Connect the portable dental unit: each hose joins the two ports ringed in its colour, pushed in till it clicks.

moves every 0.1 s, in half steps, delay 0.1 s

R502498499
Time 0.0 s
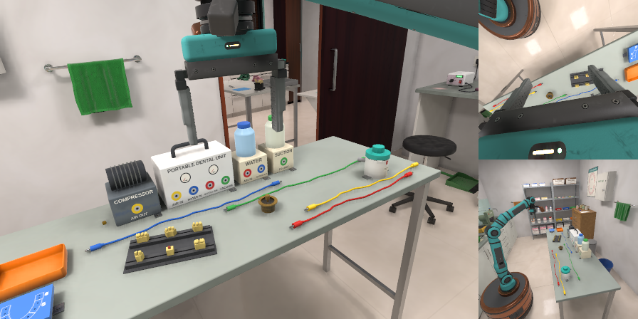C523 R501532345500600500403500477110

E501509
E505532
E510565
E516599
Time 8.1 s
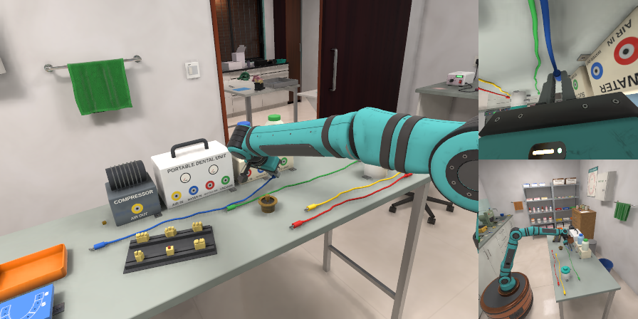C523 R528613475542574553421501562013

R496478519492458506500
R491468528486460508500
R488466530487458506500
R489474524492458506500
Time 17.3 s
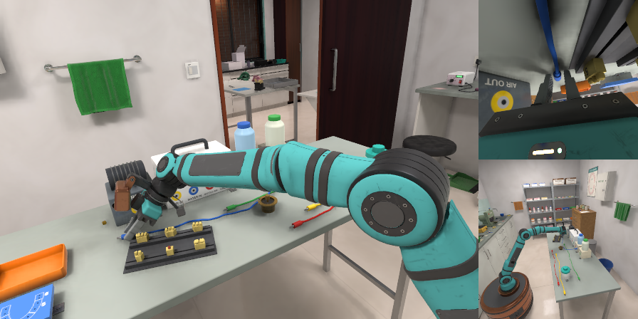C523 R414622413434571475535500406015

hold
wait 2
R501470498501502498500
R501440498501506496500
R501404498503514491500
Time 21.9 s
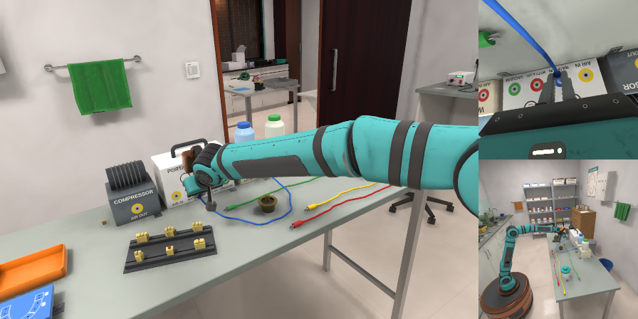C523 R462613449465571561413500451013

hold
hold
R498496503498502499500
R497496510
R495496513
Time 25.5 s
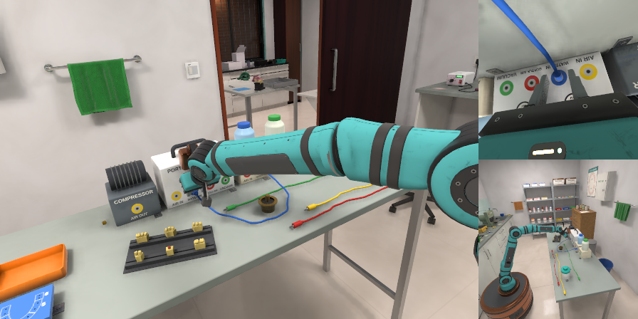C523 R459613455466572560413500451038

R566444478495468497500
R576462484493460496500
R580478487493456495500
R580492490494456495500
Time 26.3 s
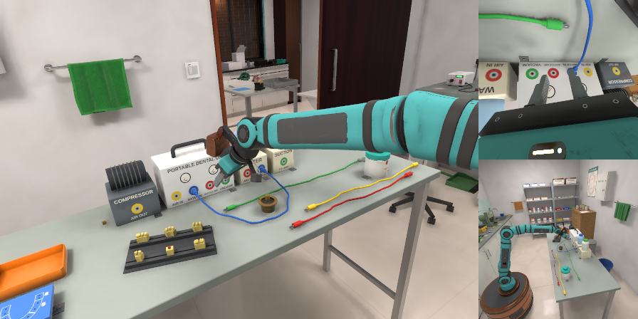C523 R483603450448577537442500419038

R598502487498454497500
R607500485498454496500
R614498481499456498500
R621494477500456500500
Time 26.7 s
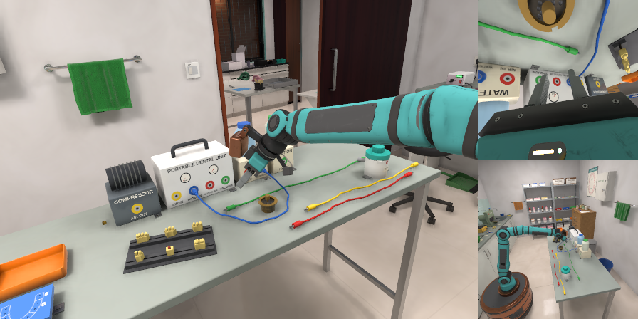C523 R500604448442579520467500406038

R624494476501456502500
R622492477501454506500
R618494476501454506500
R613496477498456508500
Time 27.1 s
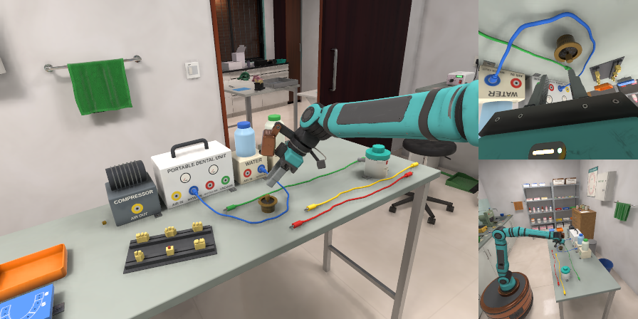C523 R522604444437578504494500400038

R606498479498456508500
R602504482497456508500
R595508484497456508500
R585514486497460505500
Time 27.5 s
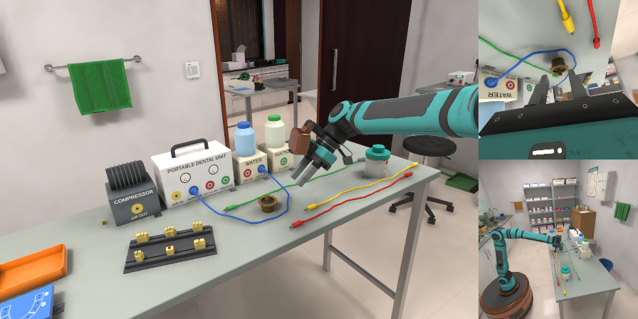C523 R541603440434574486521500402038

R572518488496466505500
R555526490497474503500
R538528492497480501500
R520520496
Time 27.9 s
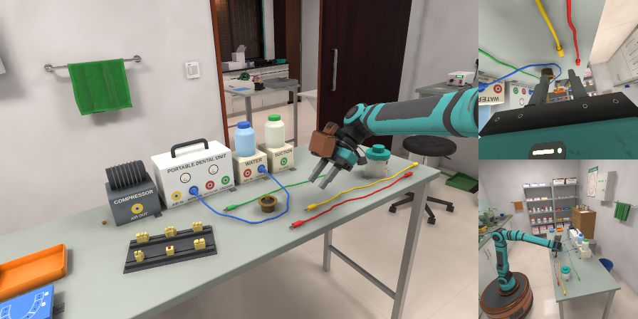C523 R555606438436571471542501409038

R508510497
hold
hold
hold
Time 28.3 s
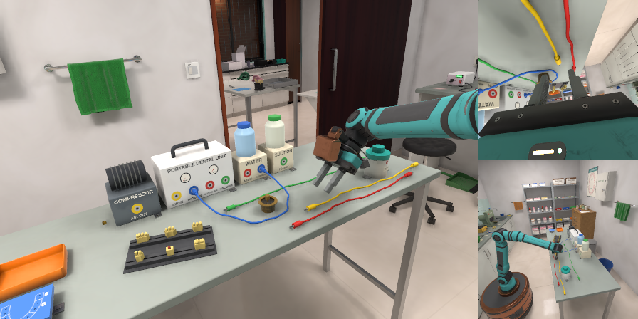C523 R557609438437571467546500411038

hold
hold
hold
R498498499
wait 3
R486514488
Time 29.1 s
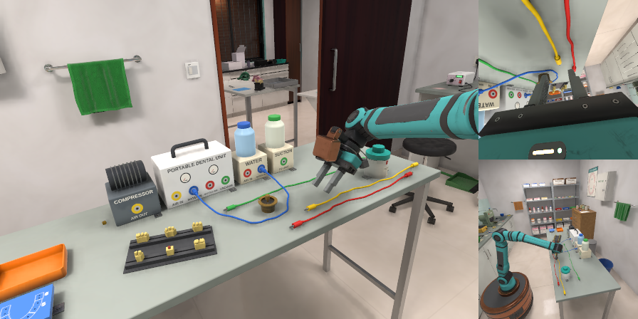C523 R557609438437571467546500411038

R473532479
R464548474
R465552477
R477546483
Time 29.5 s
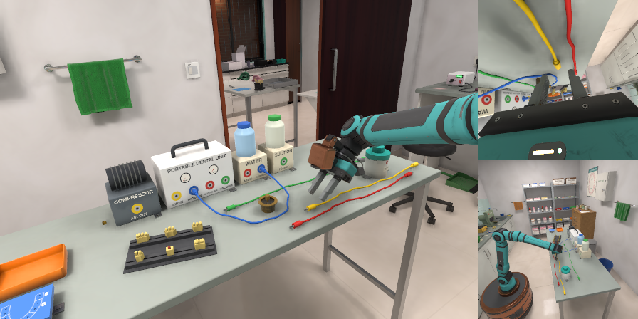C523 R552616435438571467546500411038

R487536491
R496520495
hold
hold
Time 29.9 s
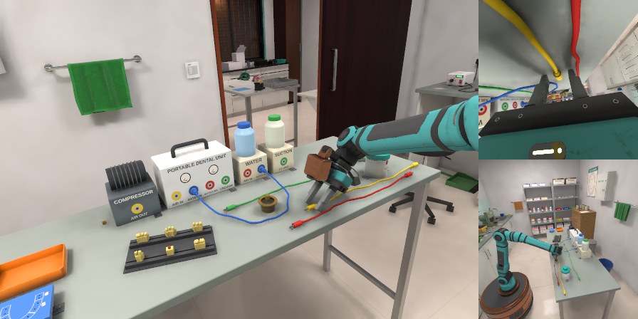C523 R550622433437571467546500411038

hold
R501496498500500500462
hold
R501498498
hold
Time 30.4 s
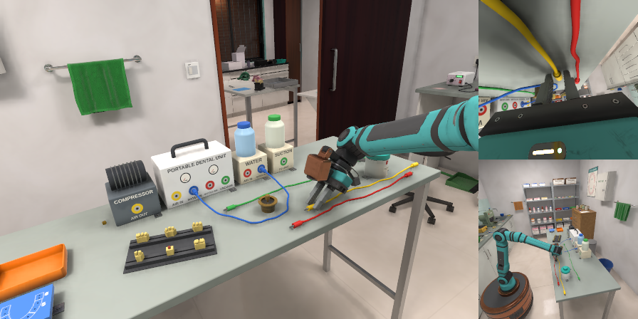C523 R550622433437571467546500411014

hold
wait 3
R491474495500504500500
R477450492500512500500
R449428485501522498500
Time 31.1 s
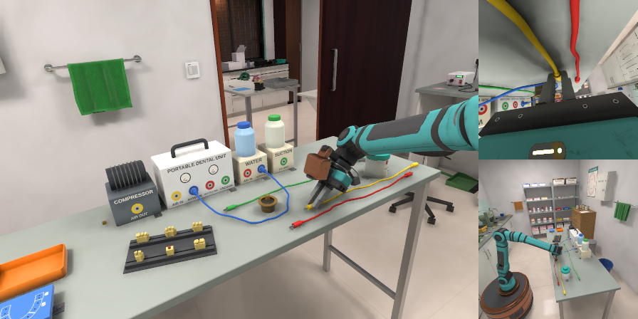C523 R549620433437571468545499411013

R427422482503532499500
R406422480503540499500
R401426479503544499500
R398430478501546498500
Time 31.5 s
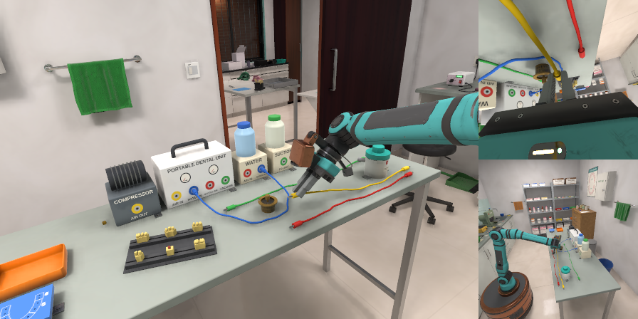C523 R536607430433572481526500404013

R396434479501544496500
R394434480501544496500
R393434482502542496500
R394430483502542496500
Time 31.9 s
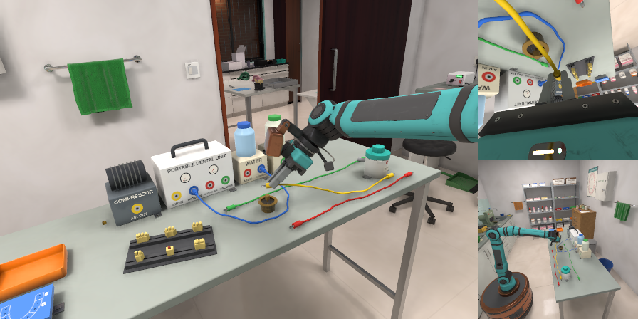C523 R517596427433574500499499400013

R395430484502540496500
R396430487499538494500
R396428487499536494500
R397428491499534494500
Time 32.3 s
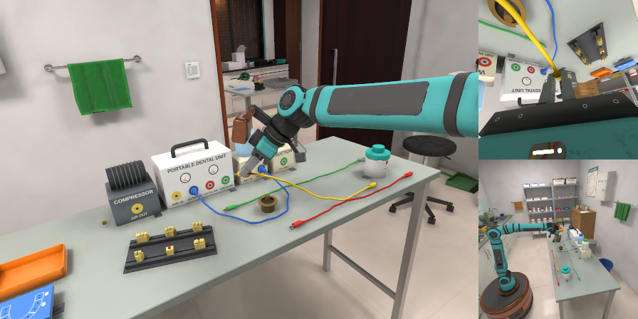C523 R498584424438577516475500403013

R398428492498532494500
R397430496498532494500
R396434499498534494500
R393444503497536495500
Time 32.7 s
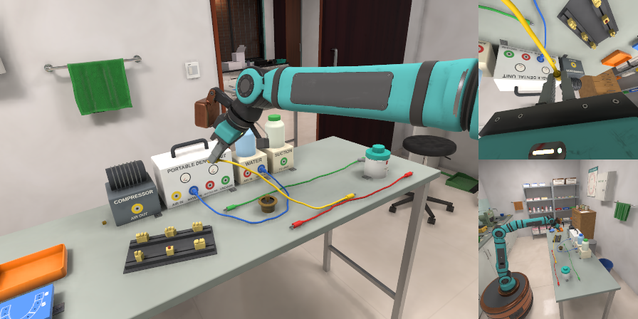C523 R479571423446580527456500410013

R393458511498538496500
R402490520500540500500
R417524528503542505500
R438562534506540508500
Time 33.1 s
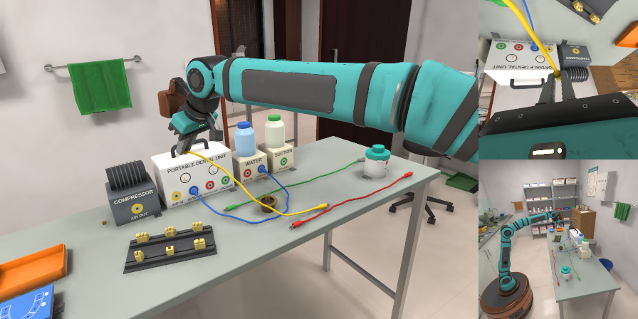C523 R459566426456581538436500424013

R454588539508538509500
R471606541510534510500
R482614540511530509500
R489614537512524507500
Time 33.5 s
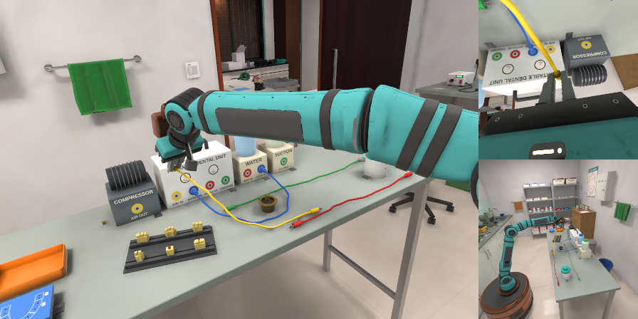C523 R451583433462577552420500441013

R491614533511520505500
R492608531507516504500
R496594526505510503500
R497576521503506502500
